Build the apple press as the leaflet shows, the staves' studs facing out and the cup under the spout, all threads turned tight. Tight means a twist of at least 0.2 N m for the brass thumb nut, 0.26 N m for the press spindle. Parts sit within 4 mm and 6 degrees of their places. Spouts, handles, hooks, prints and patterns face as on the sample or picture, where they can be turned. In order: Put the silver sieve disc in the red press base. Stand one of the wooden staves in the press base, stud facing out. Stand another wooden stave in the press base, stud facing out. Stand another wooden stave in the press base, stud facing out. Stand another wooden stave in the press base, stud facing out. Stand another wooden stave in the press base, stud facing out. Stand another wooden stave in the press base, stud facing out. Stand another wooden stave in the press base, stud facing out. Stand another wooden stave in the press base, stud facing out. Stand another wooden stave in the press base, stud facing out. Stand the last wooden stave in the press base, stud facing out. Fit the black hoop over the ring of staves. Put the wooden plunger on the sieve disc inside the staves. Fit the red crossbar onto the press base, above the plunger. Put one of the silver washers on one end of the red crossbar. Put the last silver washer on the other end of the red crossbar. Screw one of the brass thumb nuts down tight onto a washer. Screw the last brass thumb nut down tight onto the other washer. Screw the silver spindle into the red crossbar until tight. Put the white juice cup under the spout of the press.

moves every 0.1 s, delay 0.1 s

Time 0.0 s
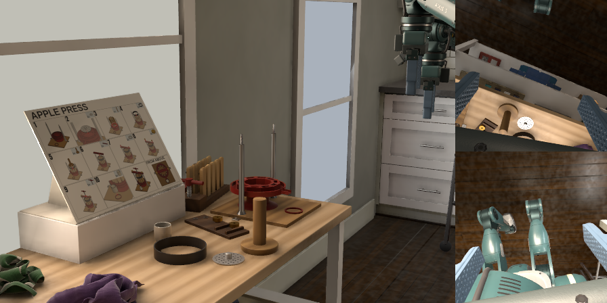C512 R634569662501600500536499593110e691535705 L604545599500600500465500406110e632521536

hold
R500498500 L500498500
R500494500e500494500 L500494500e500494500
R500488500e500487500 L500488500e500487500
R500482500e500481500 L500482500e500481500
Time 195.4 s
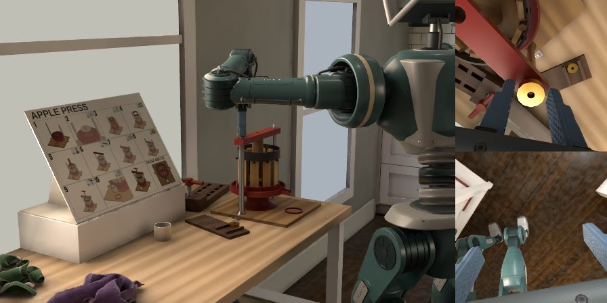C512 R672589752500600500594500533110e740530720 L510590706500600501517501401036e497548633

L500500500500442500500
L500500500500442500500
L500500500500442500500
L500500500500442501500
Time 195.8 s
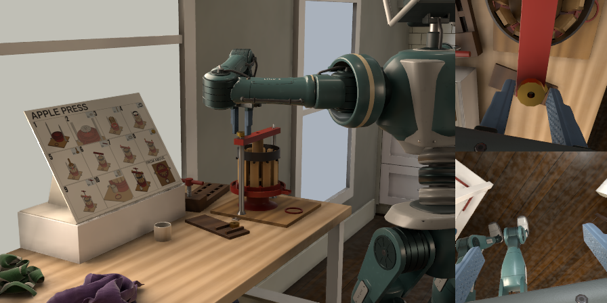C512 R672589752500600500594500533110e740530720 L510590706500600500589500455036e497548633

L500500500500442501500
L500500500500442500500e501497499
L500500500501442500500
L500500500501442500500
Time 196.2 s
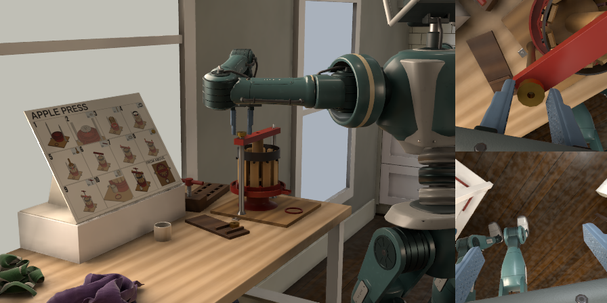C512 R672589752500600500594500533110e740530720 L510589706500600500594500535036e497548633

L500500500500442500500
L500500500500442500500
L500500500500442500500
L500500500500442500500
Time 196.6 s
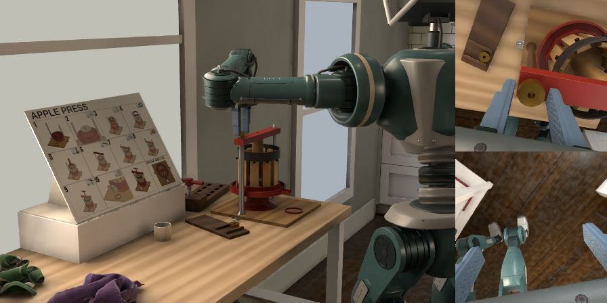C512 R672589752500600500594500533110e740530720 L510590706500600501537500593036e497548633

Re499500500 L500500500500442500500e500497501
L500500500500442501500
L500500500500442500500
L500500500500442500500
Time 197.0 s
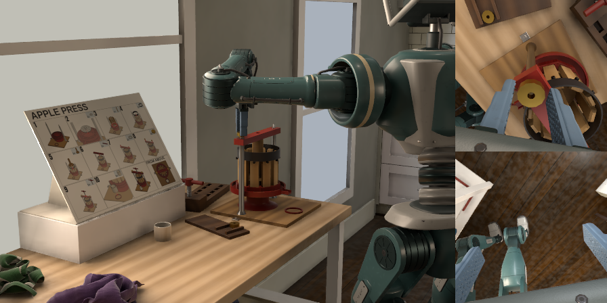C512 R672589752500600500594500533110e740530719 L510589706499600500456499590036e497548633

L500500500500450500464
L500500500500488500500
L501500500500530500500
L500500500500553500500
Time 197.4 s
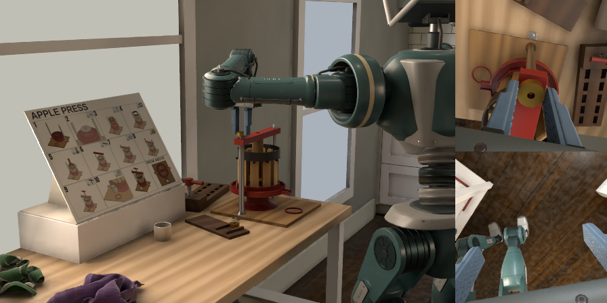C512 R672589752500600500594500533110e740530719 L510590706499600500425499566028e497548633

L500500500499558500500e501497500
L500500500499558500500
L501500500500558500500
L501500500499558499500
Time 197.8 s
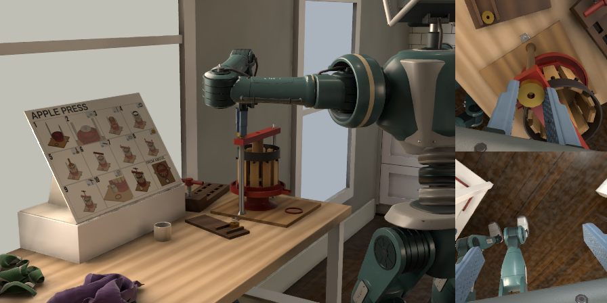C512 R672589752500600500594500533110e740530719 L510590706499600501496499600028e497547633

L501500500499558499500
L501500500499558500500
L501500500500559500500
L500500500500558500500
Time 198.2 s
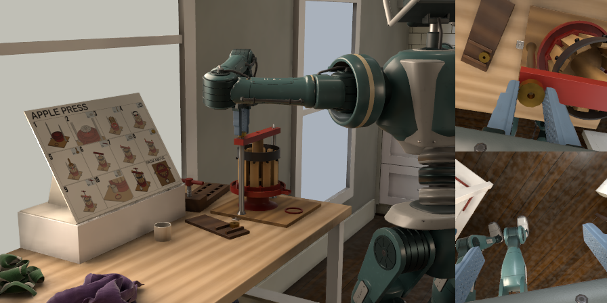C512 R672589752500600500594500533110e740530719 L510590706499600501564500577028e497548633

L500500499499558500500e501498499
L500500499499558500500
L500500499500557500500
L500500499500558500500
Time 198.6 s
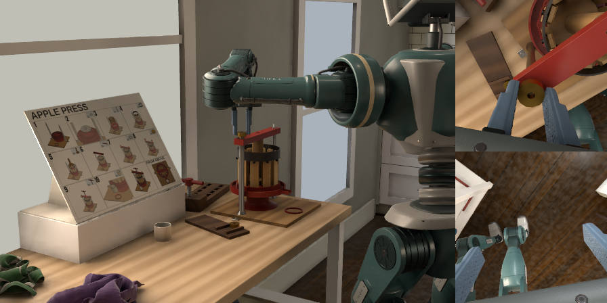C512 R672589752500600500594500533110e740530719 L510590706500600501600500495028e497548633

L500500500499558500500
L500500500499558500500
L500500500500558500500e501498499
L500500499500558500500
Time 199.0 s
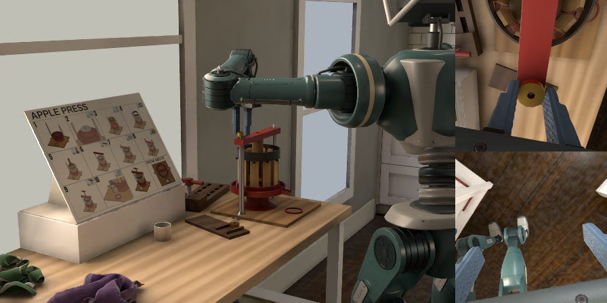C512 R672589752500600500594500533110e740530719 L511590706500600500564501423028e497548633

L500499499499558500500
L500499500499558500500
L500499500499558500500
L500499500499558500500
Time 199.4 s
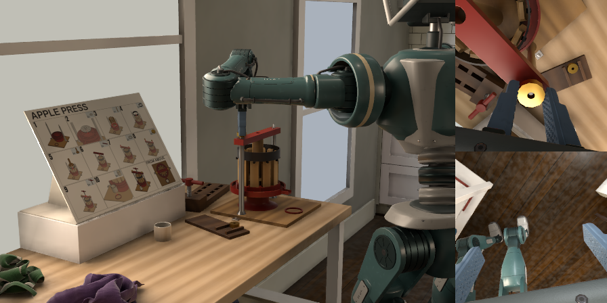C512 R672589752500600500594500533110e740530719 L511590706500600501487501401028e497548633

L500499500499558500500
Re499500500 L500499500499558500500e500497501
L500499500499558500500
L500499500499558500500
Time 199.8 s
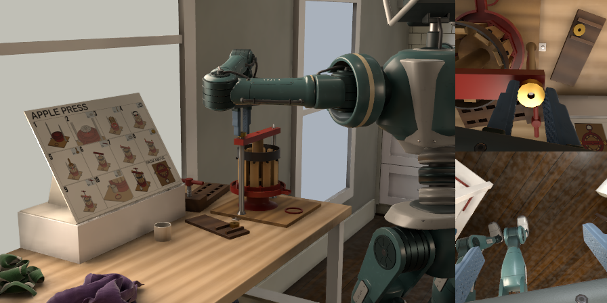C512 R672589752500600500594500533110e740530719 L511590706500600501424500435028e497548633

L500499500500555500500
L500499500500535500500
L500499500500514500500
hold
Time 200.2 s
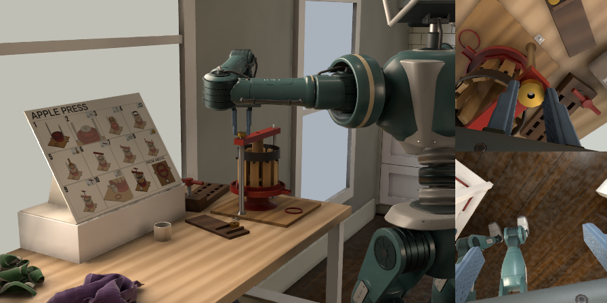C512 R672589752500600500594500533110e739530719 L510590706500600500400500501028e497548633

hold
L500500500500477500510
L500500500500453500509
L500500500500442500500
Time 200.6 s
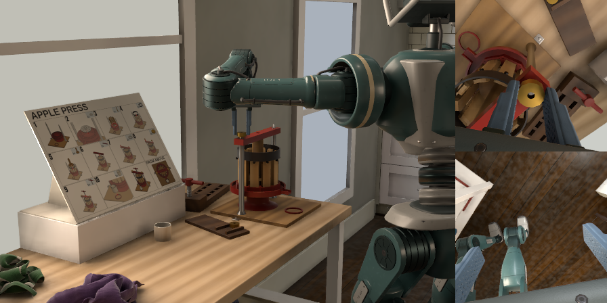C512 R672589752500600500594500533110e739530719 L510590706500600500402500481032e497549633

L500500500500442501500e501498500
L500501500500442501500
L500500500500442500500
L500501500500442500500
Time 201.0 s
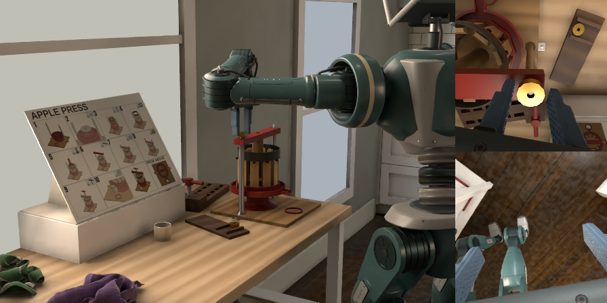C512 R672589752500600500594500533110e739529719 L510590706499600500448500415037e497548633

L500500500500442500500
L500500500501442500500
Re500500500 L500500500501442500500e500497498
L500500500500442500500
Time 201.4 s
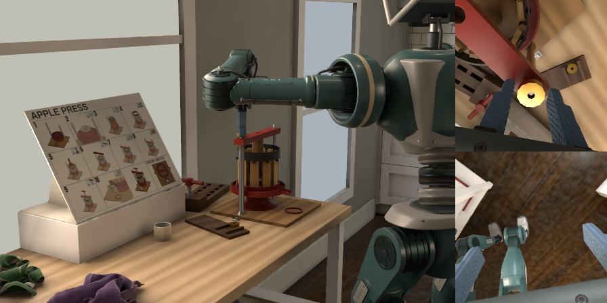C512 R672589752500600500594500533110e740529719 L510590706500600501527501404037e497548633

L500499500500442500500
L500500500500442500500
L500500500500442501500
L500500500500442501500
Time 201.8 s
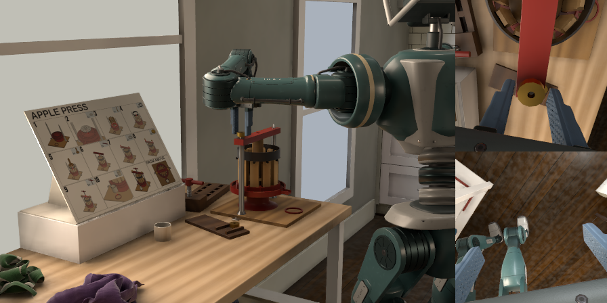C512 R672589752500600500594500533110e740529719 L510590706500600500584500446037e497548633

L501500500500443500500
L500500500500443500500e501497498
Re500504501 L500500500500442500500
L500500500500441501500
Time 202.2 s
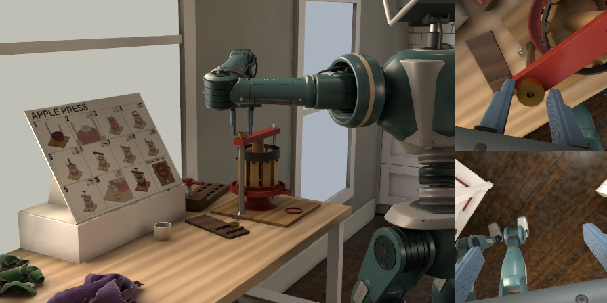C512 R672589752500600500594500533110e740530720 L510590706500600500594500535037e497548633

L500500500500442500500
L500500500501442500500
L500500500500442500500e501497500
L500500500500442501500
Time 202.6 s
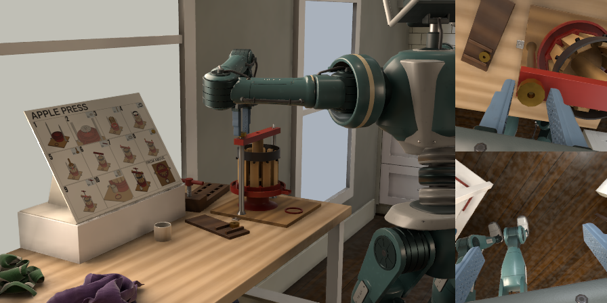C512 R672589752500600500594500533110e740530720 L510590706500600500546500589037e497548633

L500500501500442501500
L500501500500442500500
L500500500500443500500
L500500500500442500500
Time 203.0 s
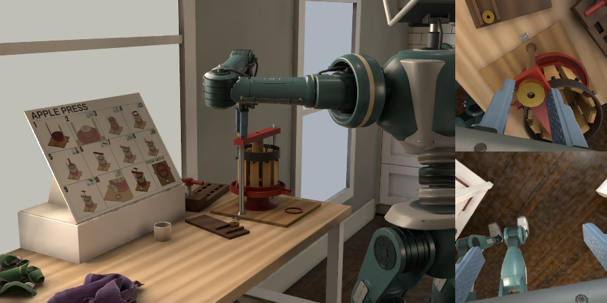C512 R672589752500600500594500533110e740530720 L510590706499600500466500594037e497548633

L500500500500449500463
L500500500500488500500
L500500500500530500500e501497499
L500500500500553500500
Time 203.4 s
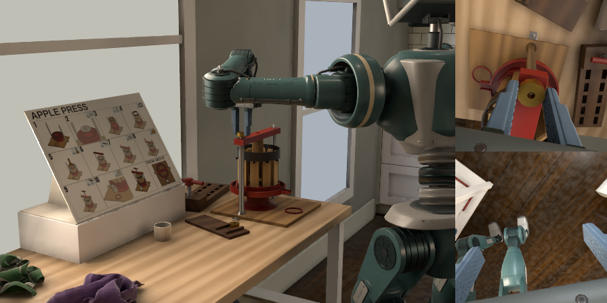C512 R672589752500600500594500533110e740530720 L510590706500600500420500560028e497548633

L500500500500558500500
L500500500500559500500
L500500500500558500500
L500500500500558500500
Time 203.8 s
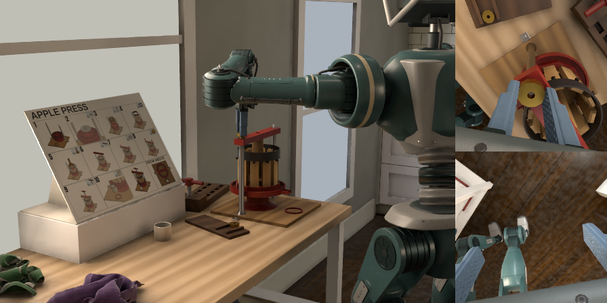C512 R672589752500600500594500533110e740530720 L510590706499600500496500600027e497548633

L500500500500558500500
L500499500499559500500e501497500
L500499500499558500500
L500499500499558500500
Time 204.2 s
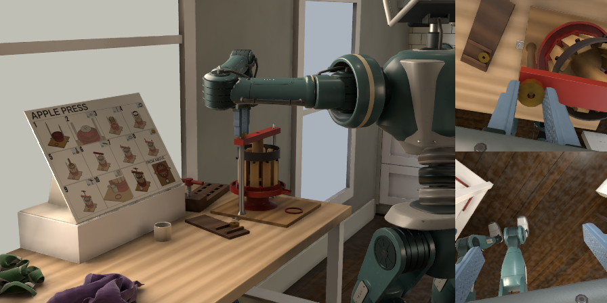C512 R672589752500600500594500533110e740530720 L510590706499600500571500570027e497547633

L500499500500558500500
L500499500500558500500
L500499500500558500500
L500499500500558500500
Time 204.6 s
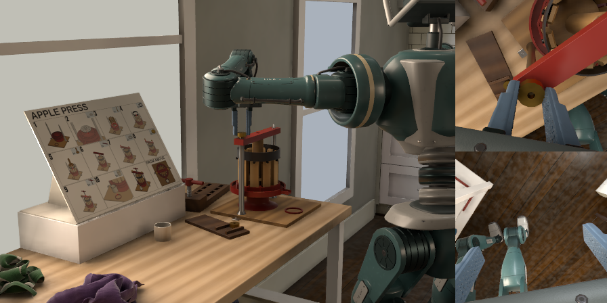C512 R672589752500600500594500533110e740530720 L510590706499600500600501495027e497548633

L500499500500558500500
L500499500499558500500e501498500
L500499500499557500500
L500499500499558499500
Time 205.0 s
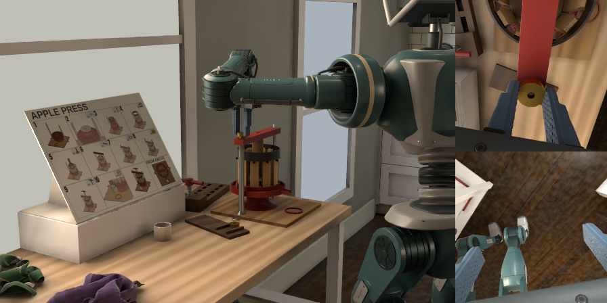C512 R672589752500600500594500533110e740530720 L510590706499600501564501423027e497548633

L500499500499558499500
L500499500499558500500
L500499500500558500500
L500499500499558500500e501498500
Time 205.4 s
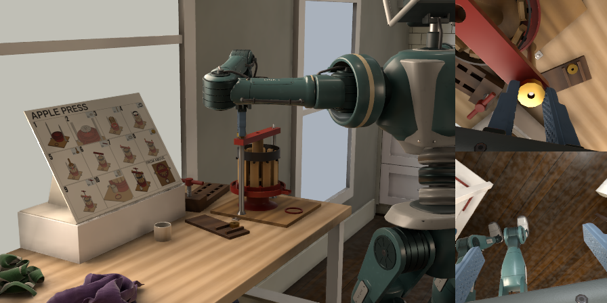C512 R672589752500600500594500533110e740530720 L510590706500600501487500401027e497549633

L500499500499558500500
L500499500500558500500
L500499500500558500500
L500499500500558500500
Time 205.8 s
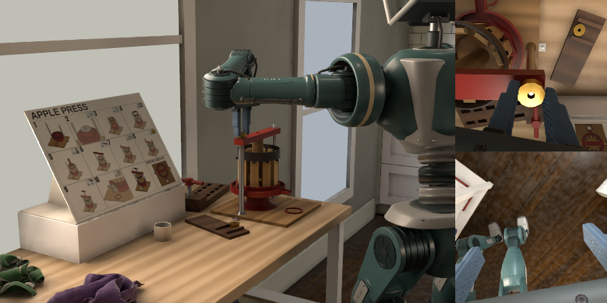C512 R672589752500600500594500533110e740530720 L510590706500600500418500443027e497549633

L500499500500554500500
L500499500500535500500
hold
hold
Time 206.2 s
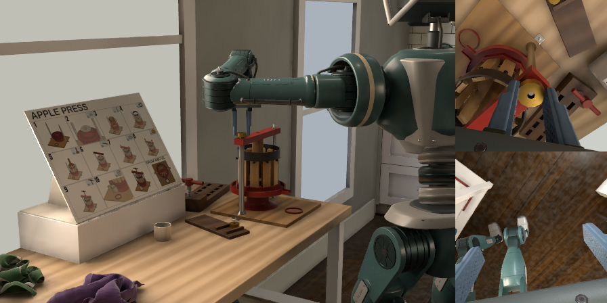C512 R672589752500600500594500533110e740530720 L510590706500600500400500501027e497549633

L500499500500500500500
hold
L500499500500496500510
L500499500500477500500
Re499500500 L500500500500456500500e500496500
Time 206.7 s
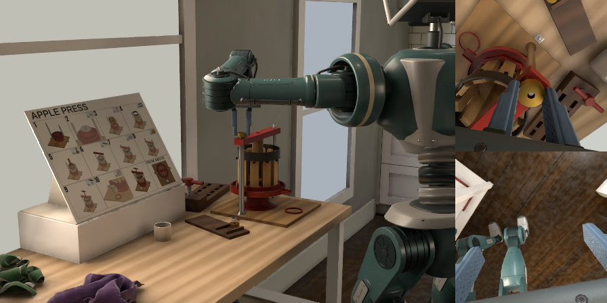C512 R672589752500600500594500533110e740530720 L510590706500600500400500496027e497549633

L500500500500445500500
L500500500500442500500
L500500500500442500500
L500500500500442500500
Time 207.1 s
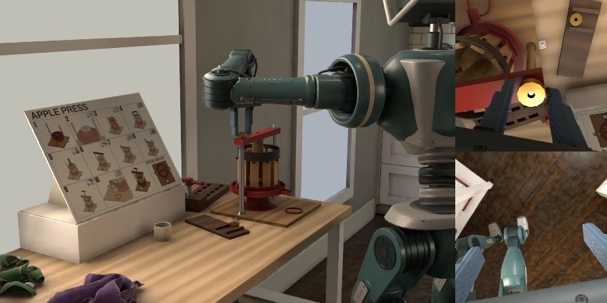C512 R672589752500600500594500533110e740530720 L510590706500600500432500427037e497548633

L500500500500443500500
L500500500500443500500
L500500500500442501500
L500500500500442501500e501497499
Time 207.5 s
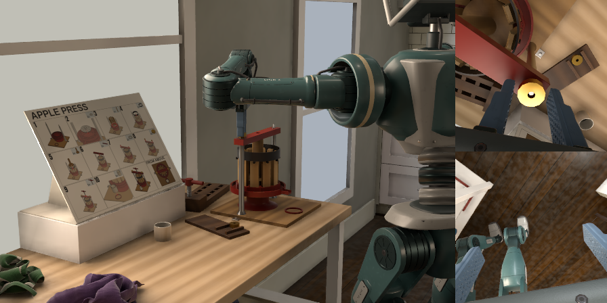C512 R672589752500600500594500533110e740530720 L510590706500600500496500400037e497549633

L501500500500442500500
L500500500500442500500
L500501500500442500500
L500500500501442500500
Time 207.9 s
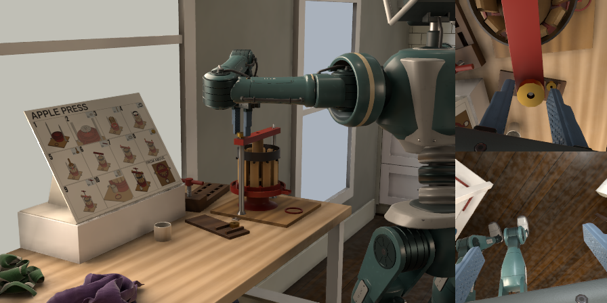C512 R672589752500600500594500533110e740530720 L510590706500600500578500438037e497548633

L500500499501442500500
L500500499500442500500
Re500500499 L500500500500442500500e500497501
L500500501500443501500
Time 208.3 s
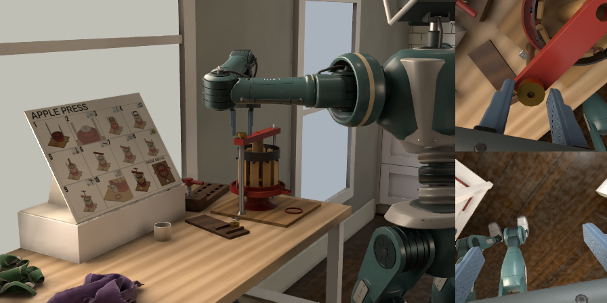C512 R672589752500600500594500533110e740530719 L511590706500600500599500515037e497548633

L500499500500442501500
L500500500500442500500
L500500500500442500500
L500500500500442500500
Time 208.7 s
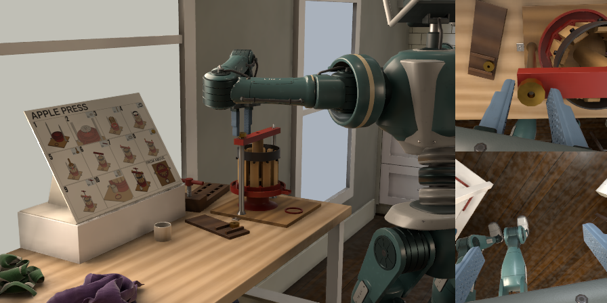C512 R672589752500600500594500533110e739530719 L510590706499600500555500583037e497548633

L500500500500442500500
L500500500500442500500e501497499
L500500500500442500500
L500500500500443501500
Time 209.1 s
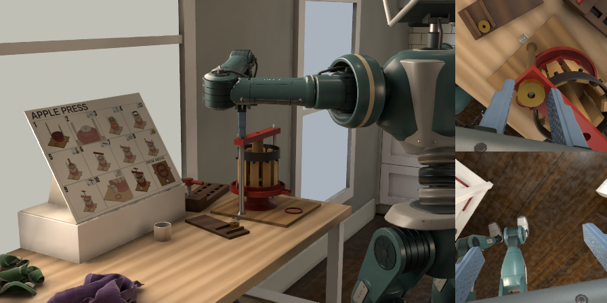C512 R672589752500600500594500533110e739529719 L510590706500600500476500597037e497547633

L500500500500442500500
L500500500500450500463
L500500500500488500500
L500500500500530500500
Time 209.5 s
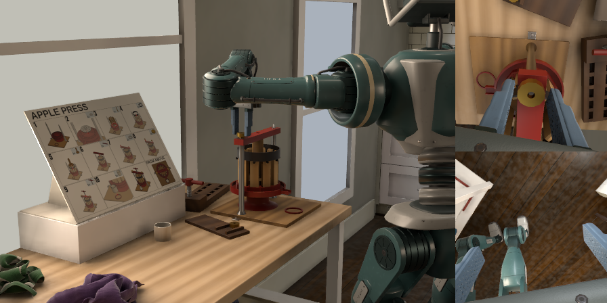C512 R672589752500600500594500533110e739529719 L510590706500600500418500557032e497548633

L500500500500554500500
L500500500500558500500e501498499
L500500500500558500500
L501500500500558500500
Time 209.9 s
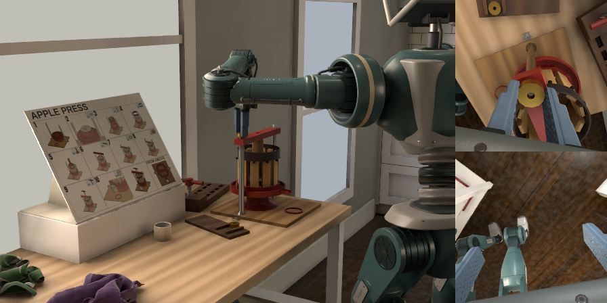C512 R672589752500600500594500533110e740530719 L510590706499600500476500597028e497548633

L501500500500558500500
L501500500500558500500
L501500500499558500500
L500500500499558500500e501498500
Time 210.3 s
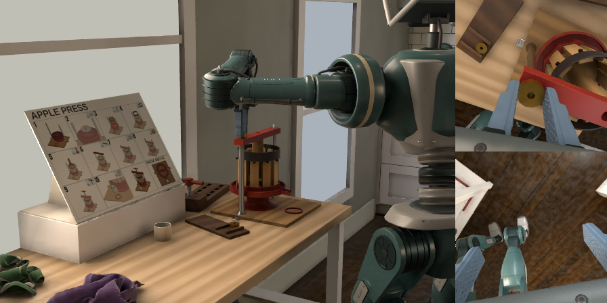C512 R672589752500600500594500533110e740530719 L510590706499600501556500583028e497548633

L500500500499558500500
L500500499499558500500
L500500499499558500500
L500500499500558500500
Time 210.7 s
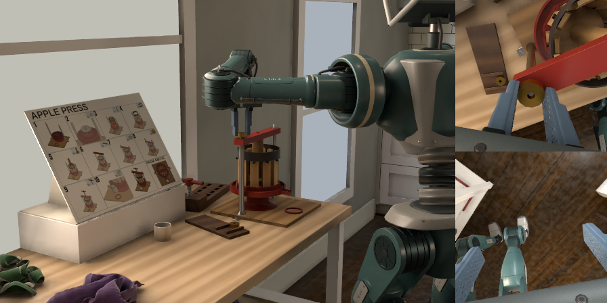C512 R672589752500600500594500533110e740530719 L510590706499600500599500516028e497548633

L500500500500558500500
L500500500499558500500
L500500500499558500500e501498500
Re500503501 L500499499499558500500
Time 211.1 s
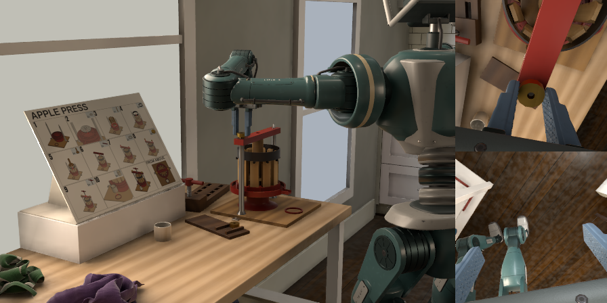C512 R672589752500600500594500533110e740529719 L511590706499600500578501438028e497548633

L500499499499558499500
L500499500499558499500
L500499500499558500500
L500499500499558500500
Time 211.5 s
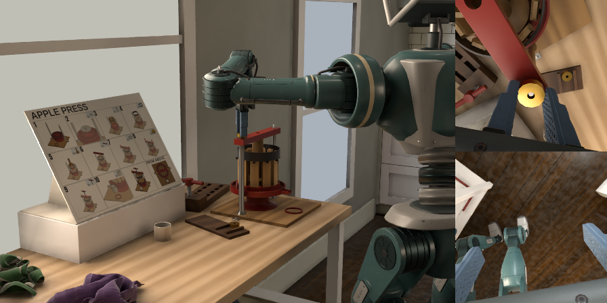C512 R672589752500600500594500533110e740530720 L511590706500600501507501400027e497549633

L500499500499558500500e501498501
L500499500499558500500
L500499500499558500500
L500499500499558500500
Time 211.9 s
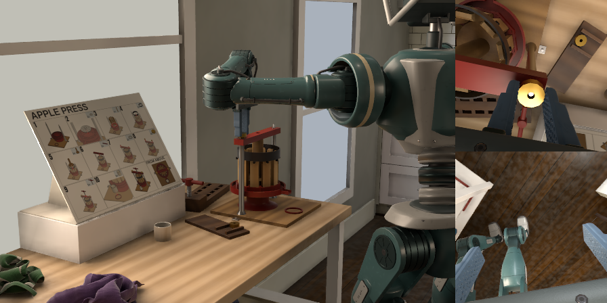C512 R672589752500600500594500533110e740530720 L511590706500600501439500421027e497548633

L500499500500558500500
L500499500500554500500
L500499500500535500500
L500499500500514500500
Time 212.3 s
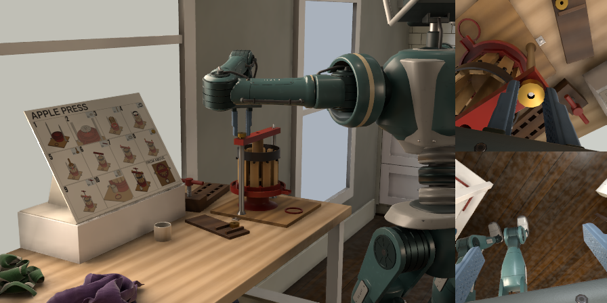C512 R672589752500600500594500533110e740530720 L510590706500600500400500496027e497549633

hold
hold
Re499500500 L500500500500477500510e500496499
L500500500500454500509
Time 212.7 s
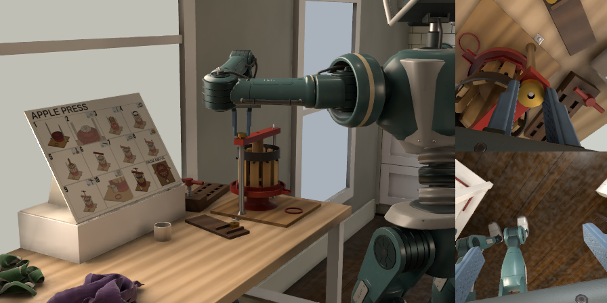C512 R672589752500600500594500533110e740530720 L510590706500600500400500499027e497548633

L500500500500443501500
L500501500500442500500
L500501500500442500500
L500500500500442500500
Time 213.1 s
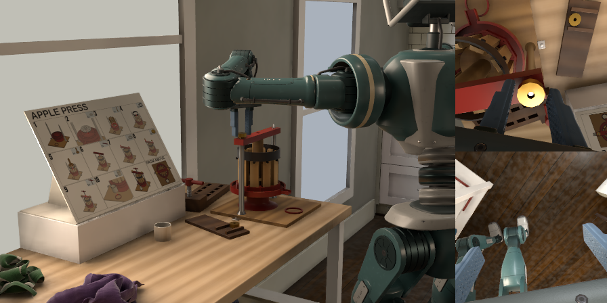C512 R672589752500600500594500533110e740530719 L510590706500600500431500428036e497548633

L500500500500442501500
L500500500500442501500
L500500500501442500500e501498499
L500500500501442500500
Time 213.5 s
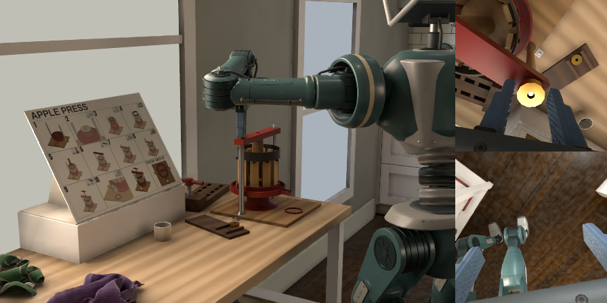C512 R672589752500600500594500533110e740530719 L510590706499600500496500400036e497549633

L500500500500442500500
L500500500500442500500
L500500500500442500500
L500500500500442501500e501498499
